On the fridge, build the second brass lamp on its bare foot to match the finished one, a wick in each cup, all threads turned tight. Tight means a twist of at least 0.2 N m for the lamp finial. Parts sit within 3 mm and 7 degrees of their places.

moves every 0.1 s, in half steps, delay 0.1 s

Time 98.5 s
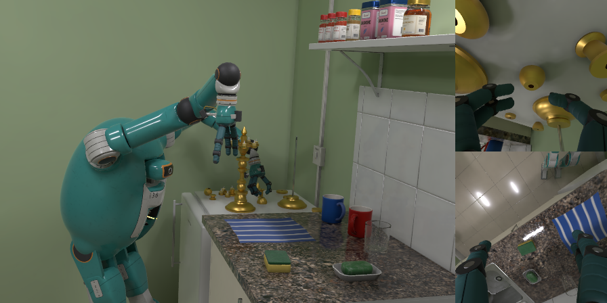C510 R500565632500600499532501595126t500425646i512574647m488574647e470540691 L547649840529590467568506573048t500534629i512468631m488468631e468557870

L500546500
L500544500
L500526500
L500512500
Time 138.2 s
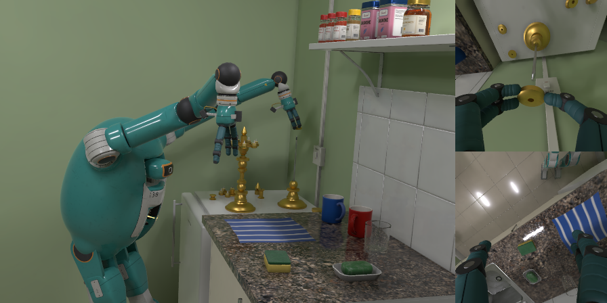C510 R500565632500600499532501595126t500425646i512574647m488574647e470540691 L580569834539592496500505600033t500527630i512478630m488475631e491546848

hold
hold
L500514502
L500526502
L500530502
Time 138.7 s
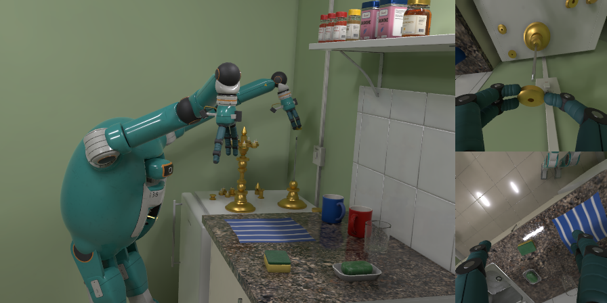C510 R500565632500600499532501595126t500425646i512574647m488574647e470540691 L580571834539592496500505600033t500527630i512478630m488475631e490547849

L500530500
L498528498
L498524500
L500526500
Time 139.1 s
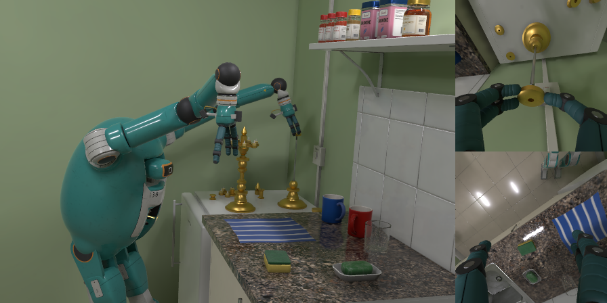C510 R500565632500600499532501595126t500425646i512574647m488574647e470540691 L580578834539592496500505600033t500527630i512478630m488475631e489550852

L500530500
L500540500
L500550500
L500566500
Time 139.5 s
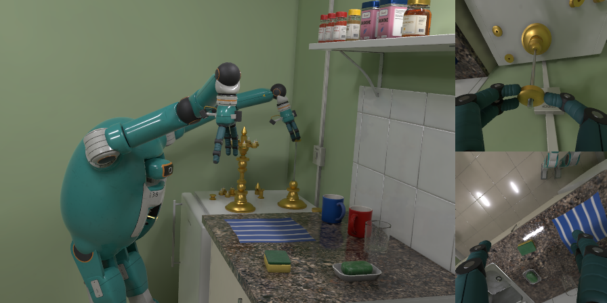C510 R500565632500600499532501595126t500425646i512574647m488574647e470540691 L580586834539592496500505600033t500527630i512478630m488475631e488552854

L500580500
L500588500
L500590500e496514511
L498592500
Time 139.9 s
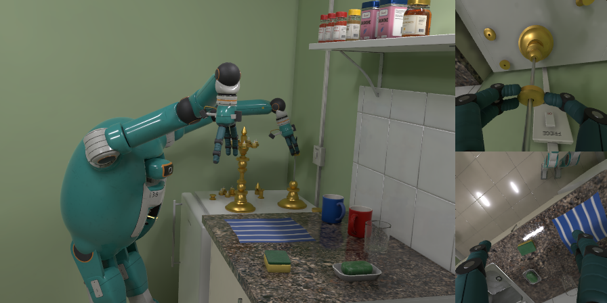C510 R500565632500600499532501595126t500425646i512574647m488574647e470540691 L580604834539592495500505600033t500527630i512478630m488475631e486556857

L498588498
L500578500
L500566500
L500544500
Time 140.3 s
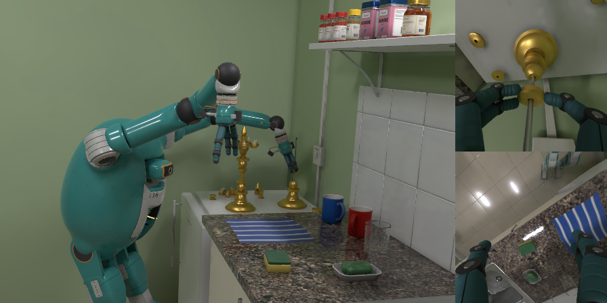C510 R500565632500600499532501595126t500425646i512574647m488574647e470540691 L580622834539592495500505600033t500527630i512478630m488475631e486561858

L500526500t500492497i500506498m500508497
L500516500t500497499i500502499m500503499
L500510498t500501500i500499500m500499500
Lt500502500i500498500m500498500
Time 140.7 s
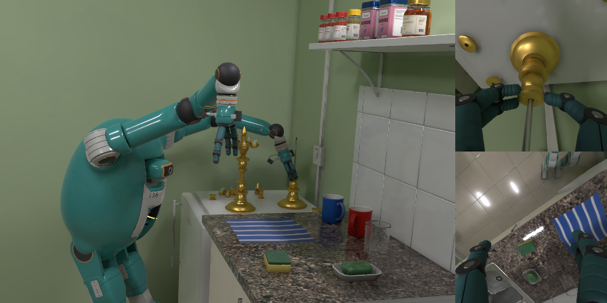C510 R500565632500600499532501595126t500425646i512574647m488574647e470540691 L580628834539592495500505600033t500527630i512478630m488475631e487562858

L498500500t500504500i500496500m500496500
Lt500505500i500495500m500495500
Lt500506501i500491501m500493501
Li500492502
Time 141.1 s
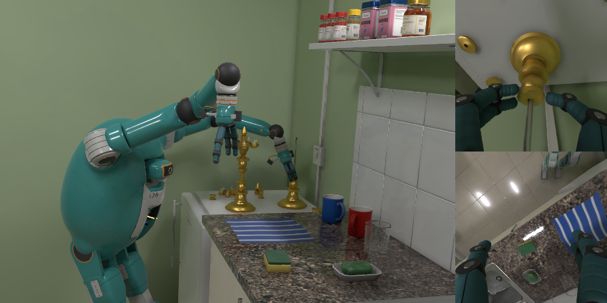C510 R500565632500600499532501595126t500425646i512574647m488574647e470540691 L580628834539592495500505600042t500531630i512474630m488471631e487562858

hold
Lt500503503i500495503m500496503
Lt500510510i500487510m500488510
Lt500524515i500473514m500473514
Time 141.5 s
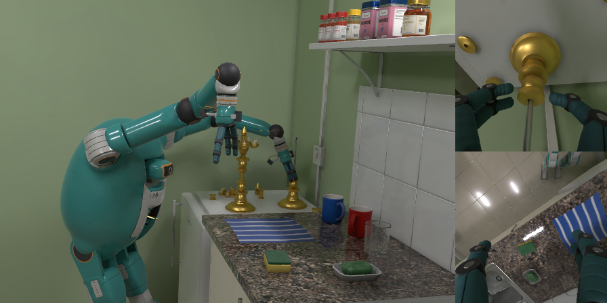C510 R500565632500600499532501595126t500425646i512574647m488574647e470540691 L580628834539592495500505600053t500536632i512466633m488465633e487562858

Lt500531513i500465512m500465512
Lt500529506i500476506m500476506
Lt500519501
Lt500509499i500494500m500494500
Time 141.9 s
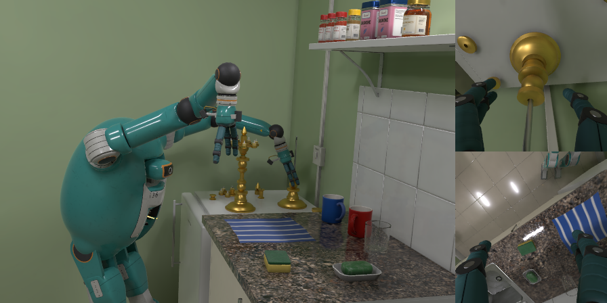C510 R500565632500600499532501595126t500425646i512574647m488574647e470540691 L580628834539592495500505600121t500569647i512431647m488431647e487562858

Lm500495499
Lt500500499i500498499m500498499
L486494500t500491500i500511500m500510500
L465486499t500489500m500512500
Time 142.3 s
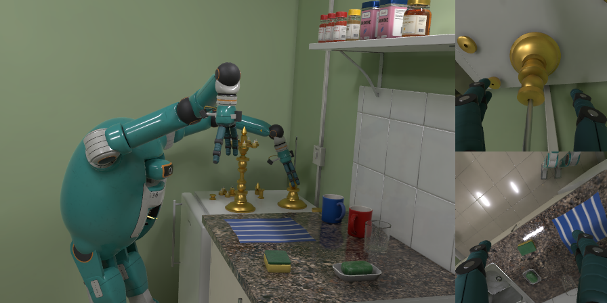C510 R500565632500600499532501595126t500425646i512574647m488574647e470540691 L579628834539592495500505600126t500573646i512430647m488429647e486562859

L445488511500504500500t500489500i500511500m500511500
L431500525502508498500t500492499i500510499m500510499
L430516544503514495500t500493499i500511499m500511499
L441526560503520495500t500494500i500511500m500511500
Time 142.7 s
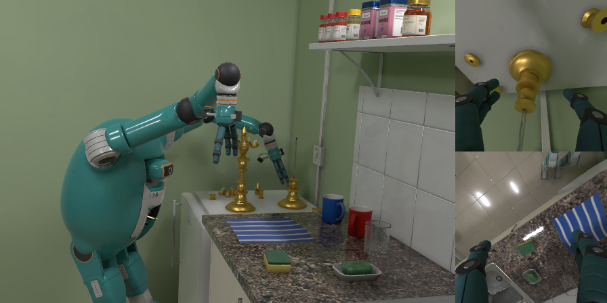C510 R500565632500600499532501595126t500425646i512574647m488574647e470540691 L565628839541591494506503600098t500560646i512445647m488444646e473558867

L448528569501524496500t500494500i500512500m500512500
L451526573501524496500t500493500i500513500m500513500
L448528569501522496500t500492500i500512500m500512500
L446536565503516495500t500491500i500512500m500512500
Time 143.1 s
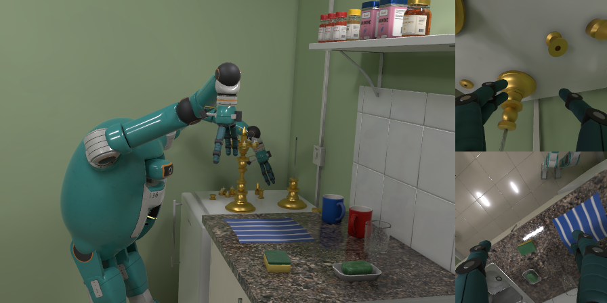C510 R500565632500600499532501595126t500425646i512574647m488574647e470540691 L554634855542590489524501597076t500552646i512459646m488459646e461554872

L454538552503512495500t500491500i500512500m500512500
L466532538502508498500t500491500i500510500m500510500
L479520522t500491500i500505500m500505500
L491508508t500489500i500504500m500504500
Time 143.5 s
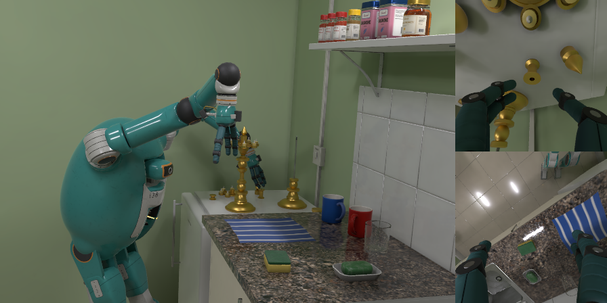C510 R500565632500600499532501595126t500425646i512574647m488574647e470540691 L546641864544589487529499596054t500541646i512470647m488470647e455552873

L498502500500500500500t500488500i500502500m500502500
Lt500496499i500505499m500504499
Lt500499500i500501500m500501500
L500510500t500495499i500503500m500503500
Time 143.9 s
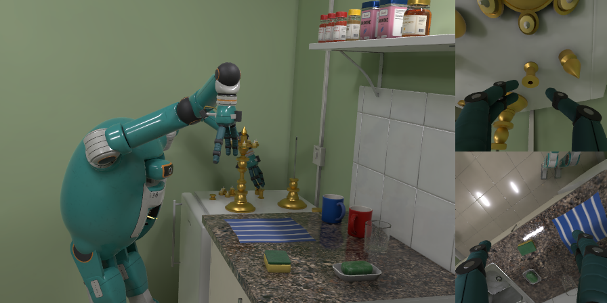C510 R500565632500600499532501595126t500425646i512574647m488574647e470540691 L546641864544589487529499596043t500533645i512473646m488473646e455552873

L500526500t500483496i500510498m500510498
L500536500t500497500i500499500m500499500
L500536500
L500528502i500493501
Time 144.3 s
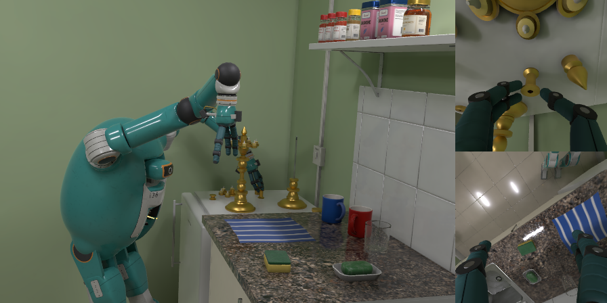C510 R500565632500600499532501595126t500425646i512574647m488574647e470540691 L546648864544589487530499596034t500526645i512475646m488475646e458554873

L500520500t500503501i500497501
L500510500
L500504500
hold
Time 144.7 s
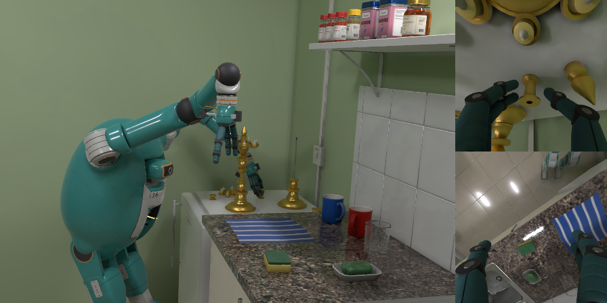C510 R500565632500600499532501595126t500425646i512574647m488574647e470540691 L546650864544589487529499596040t500529646i512472647m488472646e460555873

Lt500495500i500505500m500504501
Li500506500
Lt500495500m500505500
Lt500495500i500506500m500506500
Lt500495500i500506500m500506500
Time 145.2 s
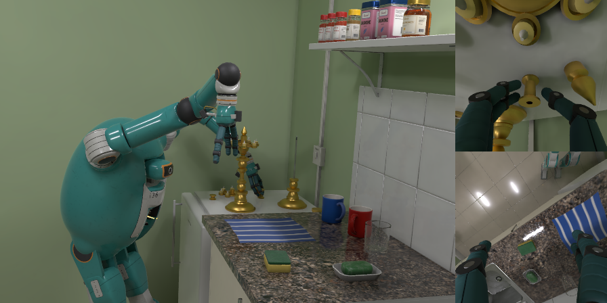C510 R500565632500600499532501595126t500425646i512574647m488574647e470540691 L546650864544589487529499596030t500524646i512477647m488476647e460555873

Lt500495500i500506500m500505500
Lt500495500i500506500m500506500
Lt500495500i500506500m500506500
Lt500495500i500506500m500506500
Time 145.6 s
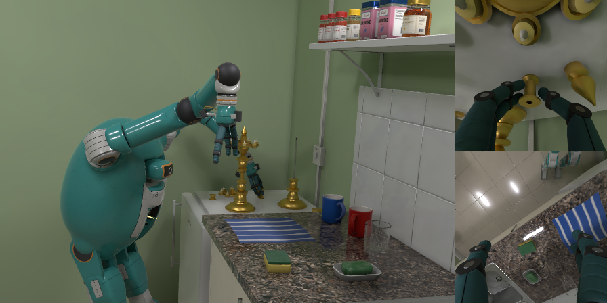C510 R500565632500600499532501595126t500425646i512574647m488574647e470540691 L546650864544589487529499596018t500518646i512484647m488483647e460555873

Lt500495500i500506500m500506500
Lt500499500i500500499m500506500
Lt500497499i500503499m500503499
Lt500494497i500505497m500504497
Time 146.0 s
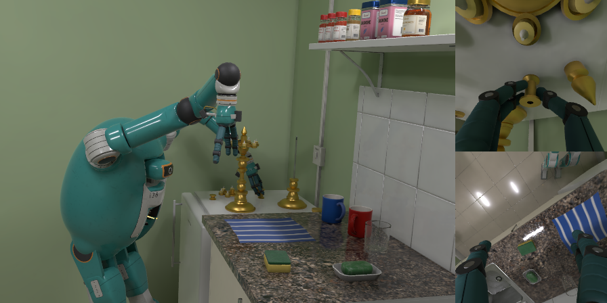C510 R500565632500600499532501595126t500425646i512574647m488574647e470540691 L546650864544589487529499596012t500516646i512486647m488487648e460555873

Lt500491496i500507497m500505497
Lt500493497i500506498m500504498
hold
hold
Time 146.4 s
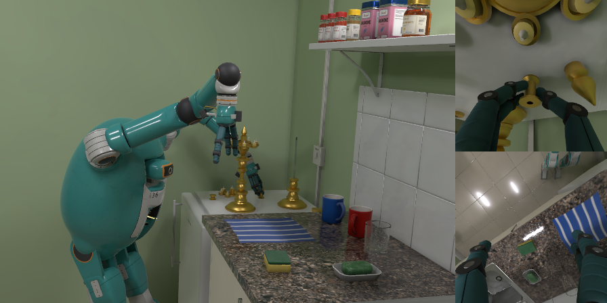C510 R500565632500600499532501595126t500425646i512574647m488574647e470540691 L546650864544589487529499596011t500515645i512487647m488487647e460555873

L500474500
L502446502500498500500
L503420504500496500500e464486506
L503408506500494500500
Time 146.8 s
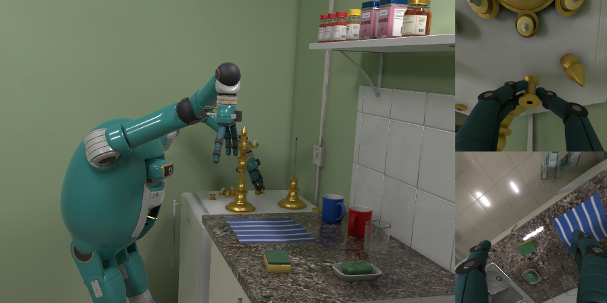C510 R500565632500600499532501595126t500425646i512574647m488574647e470540691 L546640864544589488528499596011t500515645i512487647m488487647e455552874

L505402505500494500500t500493498i500506498m500506498
L505402507500492500500t500492497i500507498
L505400507500492500500m500507498
L505402507500492500500
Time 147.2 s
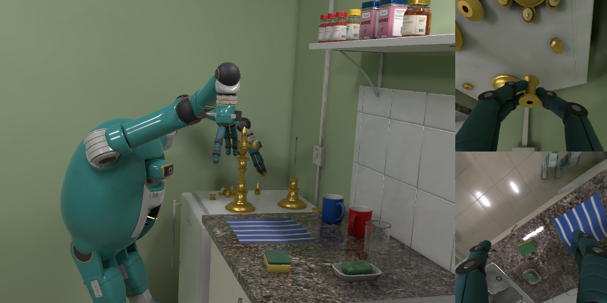C510 R500565632500600499532501595126t500425646i512574647m488574647e470540691 L547618866544589491522499597010t500515645i512488647m488487647e449549874

L507402507500492500500
L507402507500492500500i500507497
L507402507498492500500e506504501
L505402507500492500500
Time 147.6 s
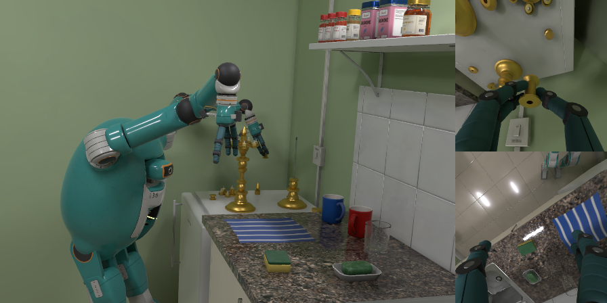C510 R500565632500600499532501595126t500425646i512574647m488574647e470540691 L549597868545589493516499599010t500515645i512488647m488487647e448549874

L505400507500490500500
L507402507500490500500
L507402507500492500500
L507406507500492500500
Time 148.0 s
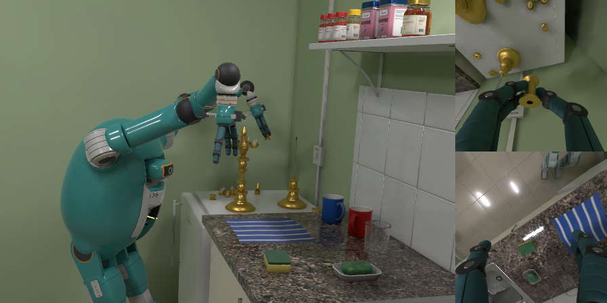C510 R500565632500600499532501595126t500425646i512574647m488574647e470540691 L550575869545589496509499600010t500515645i512488647m488487647e454549873

L505424505500494500500
L503446504500496500500
L502472502
L502492500502498500500
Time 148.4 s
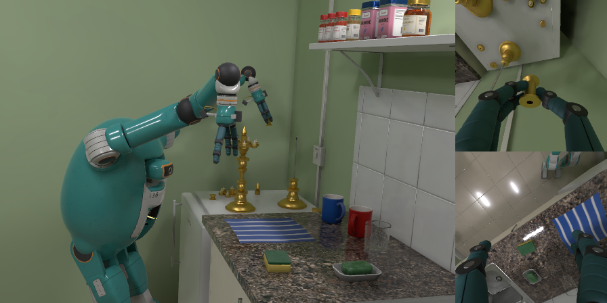C510 R500565632500600499532501595126t500425646i512574647m488574647e470540691 L551562870545589498506500600010t500515645i512488647m488487647e461549870

hold
hold
hold
B497503494
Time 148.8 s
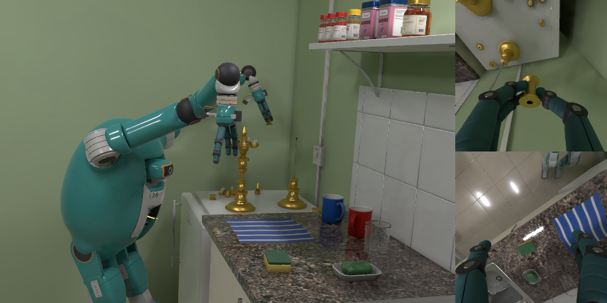C510 R500565632500600499532501595126t500425646i512574647m488574647e470540691 L551562870545589499505499600010t500515645i512488647m488487647e461549870

B491509483
B484516471
B479523460
B474528451
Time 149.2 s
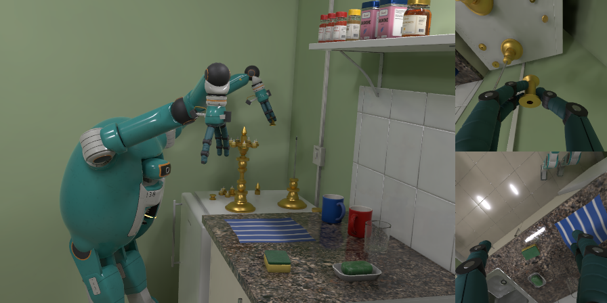C510 R486565632500600499539501592126t500425646i512574647m488574647e461540694 L557562865545589495513499599010t500515645i512488647m488487647e467549873

B471532445
B469534440
B468536437
B468536437
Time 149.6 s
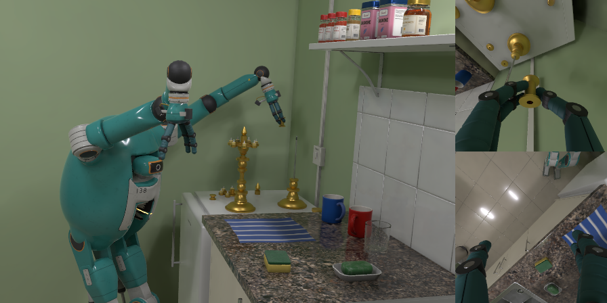C510 R456565638500600499555501583126t500425646i512574647m488574647e443540703 L568562855543589487531499595010t500515645i512488647m488487647e482549878

B469534440
B472531445
B475527452
B480521461
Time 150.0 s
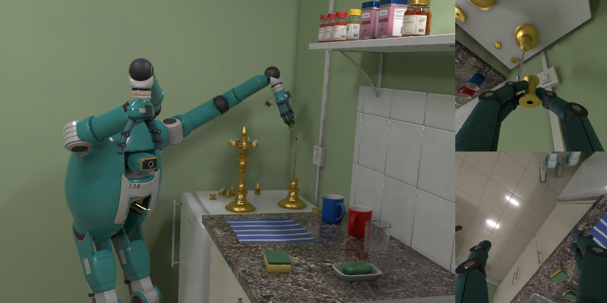C510 R430565648500600499569501573126t500425646i512574647m488574647e428540715 L577562843541589480547499588010t500515645i512488647m488487647e496549881

B485515472
B491509483
hold
hold
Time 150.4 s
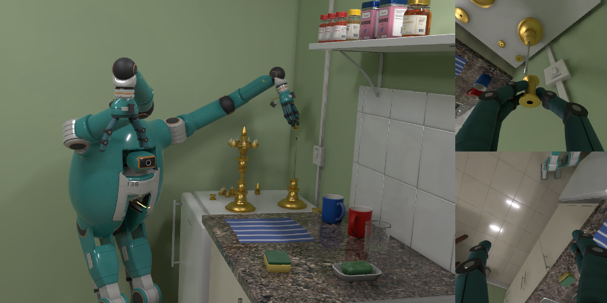C510 R421565653500600499573501569126t500425646i512574647m488574647e423540719 L580562838539589477552499585010t500515645i512488647m488487647e501549881

L502508488503500504500 B500500500
L505520483503500508500
L506526485503500508500
L504528487503500506500i500506498m500506497
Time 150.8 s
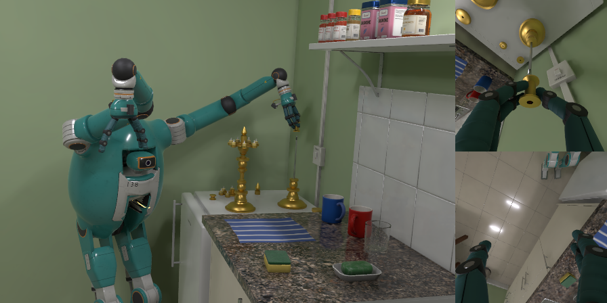C510 R421565652500600499573501569126t500425646i512574647m488574647e423540719 L581566835536591479552499585010t500515645i512488647m488487647e503550878

L502526488503500504500
L499524494500500502500
L500524500
L498528500
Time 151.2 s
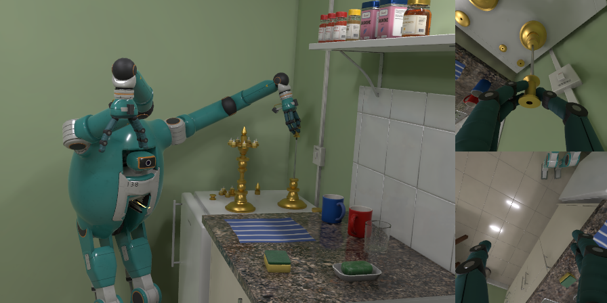C510 R421565652500600499573501569126t500425646i512574647m488574647e423540719 L581572834534592480552500585010t500515645i512488647m488487646e502550879

L500536500
L500544498
L500560498
L500574500
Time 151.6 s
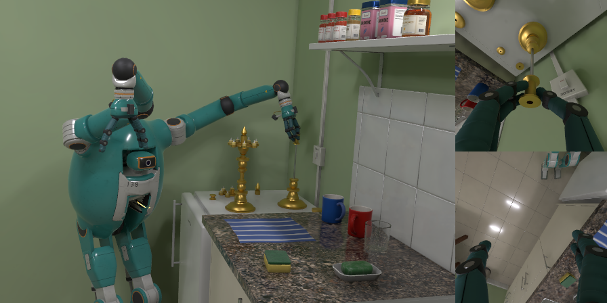C510 R421565652500600499573501569126t500425646i512574647m488574647e423540719 L581582834534592480552500585010t500515645i512488647m488488646e499550882

L500586500
L500590498
L500590498
L500586500
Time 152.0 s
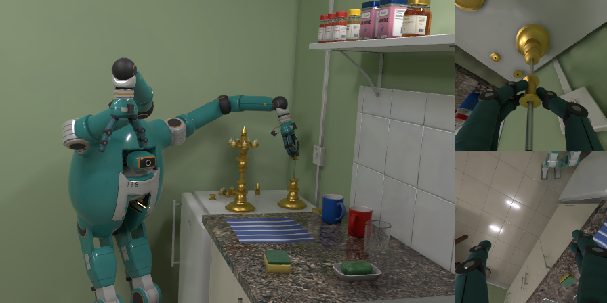C510 R421565652500600499573501569126t500425646i512574647m488574647e423540719 L581602834534592480552500585010t500515645i512488647m488488646e497549885

L500576500
L498562498
L498544498
L500526500t500493498i500504499m500504499
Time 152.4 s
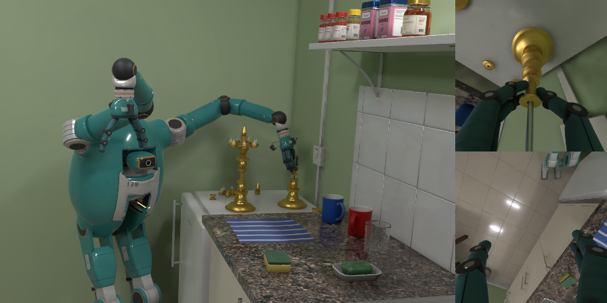C510 R421565652500600499573501569126t500425646i512574647m488574647e423540719 L581616834534592479552500585010t500515645i512488647m488488646e498550884

L500514500t500498499i500501499m500501499
L500508498t500501500i500499500m500499500
Lt500502500i500498500m500498500
Lt500503500i500496500m500497500
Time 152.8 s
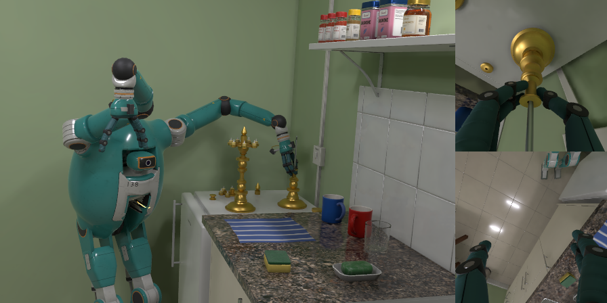C510 R421565652500600499573501569126t500425646i512574647m488574647e423540719 L581618834534592479552500585013t500517646i512487647m488486646e498550884

Lt500504500i500495500m500495500
Lt500512499i500486500m500488500
Lt500511500i500487500m500487500
hold
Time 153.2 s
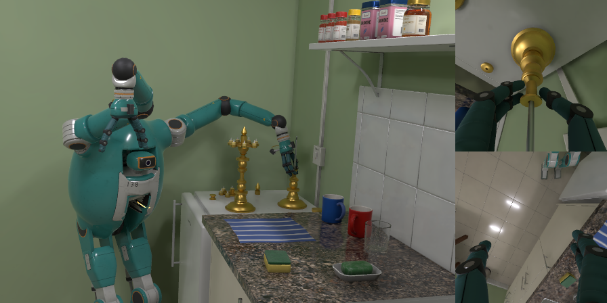C510 R421565652500600499573501569126t500425646i512574647m488574647e423540719 L580618834534592479552500585033t500527645i512476647m488477646e498550884

hold
Li500497500
Lt500508502i500491502m500491502
Lt500519504i500477504m500478504
Lt500536502i500465502m500463502
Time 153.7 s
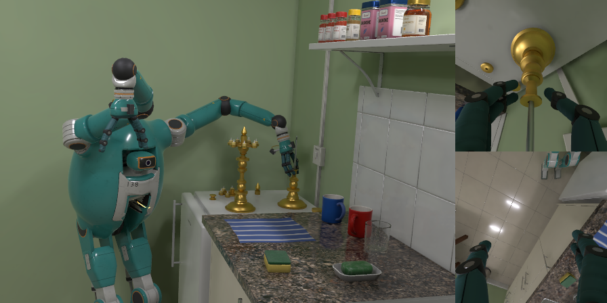C510 R421565652500600499573501569126t500425646i512574647m488574647e423540719 L580618834534592479552500585048t500533647i512468648m488468647e498550884

Lt500536499i500466499m500463499
Lt500525497i500474496m500474496
Lt500514496
Lm500495498
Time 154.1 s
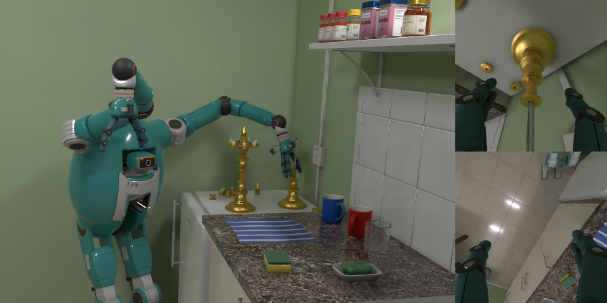C510 R421565652500600499573501569126t500425646i512574647m488574647e423540719 L580618834534592479552500585123t500570647i512430648m488429648e498550884

hold
Lt500501500i500500499m500501500
L487492506t500488500i500509500m500510500
L466480516i500511500m500512500
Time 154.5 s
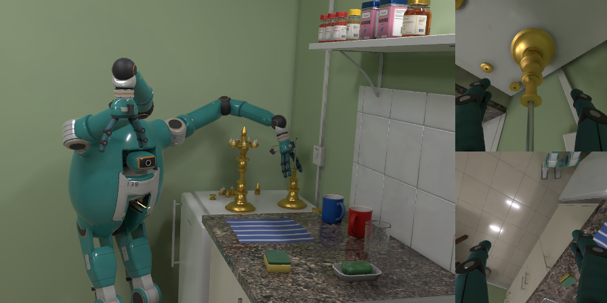C510 R421565652500600499573501569126t500425646i512574647m488574647e423540719 L580618834534592479552500585126t500574646i512427647m488427647e497550885

L448464506500504500500i500511500m500511500e460482529
L437450486500508502500t500493499i500510499m500511499
L439442461500510502500t500494500i500510500m500511500
L448444444500512502500t500494500i500511500m500511500
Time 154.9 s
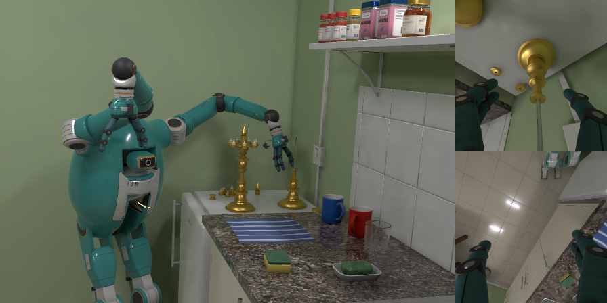C510 R421565652500600499573501569126t500425646i512574647m488574647e423540719 L568609833533592478555500583101t500560646i512442647m488443647e489546890

L462454427499514504500t500494500i500512500m500512499
L476468417499520504500t500493500i500511498m500512495
L501500421498524502500t500493500i500511493m500512491
L530536432498526502500t500492500i500512487m500512486
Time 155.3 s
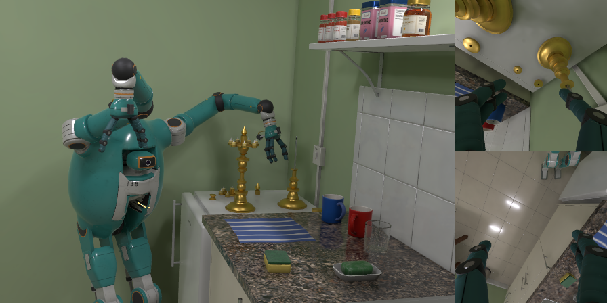C510 R421565652500600499573501569126t500425646i512574647m488574647e423540719 L561600817528592474566501575079t500553646i512455646m488458644e495548886

L548560446498526502500t500492497i500509489m500505493
L556572457500526502500t500491493i500504493m500504493
L551576461500526500500t500491490i500502495m500501497
L541582463500526500500t500491488i500501497
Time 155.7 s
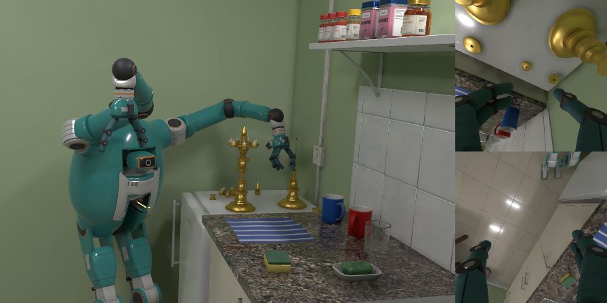C510 R421565652500600499573501569126t500425646i512574647m488574647e423540719 L571614805520593469579503561059t500542642i512466634m488467633e508557875

L528586463500530502500t500496494i500501498
L516590463500532502500t500497496
L504590463500534500500t500498498
L494590464500534500500t500497502i500503499m500503499e526538459
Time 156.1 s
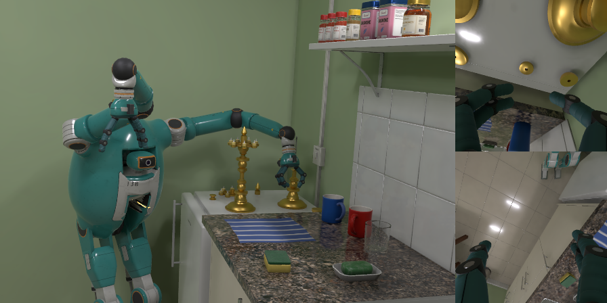C510 R421565652500600499573501569126t500425646i512574647m488574647e423540719 L576633797511593466591504541051t500535633i512467631m488467631e515567865

L491578471502530502500t500500501i500501500m500500501e519534465
L494556477502522500500t500499499i500501500m500501500
L496534486500512500500t500500497i500499501m500499501
L499512496m500499500
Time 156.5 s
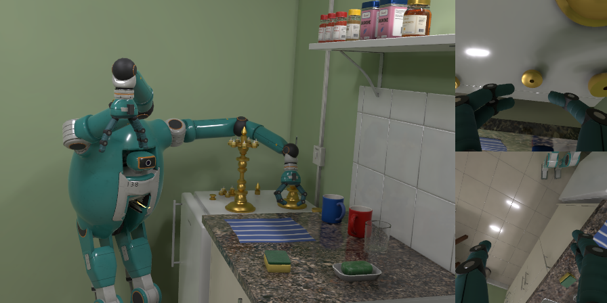C510 R421565652500600499573501569126t500425646i512574647m488574647e423540719 L574649791503594465598505522048t500534632i512468631m488468632e519574859

L500502500500502500500i500499500
hold
hold
L500516500
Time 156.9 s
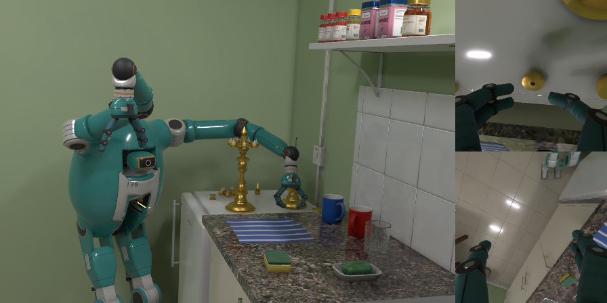C510 R421565652500600499573501569126t500425646i512574647m488574647e423540719 L574650791503594465598505520049t500534631i512468632m488467632e519574859

L500538500
L500546502
L500534500
L498518500
